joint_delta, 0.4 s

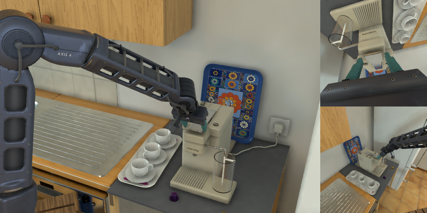R joints -25 6 -16 118 40 34 -65, 759 103 266, 40 40 -82, -71 71 0, 63. Camera 289 -895 921, 29 84 -46, 95 -33 -1

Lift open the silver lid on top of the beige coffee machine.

R502516506500520487483500
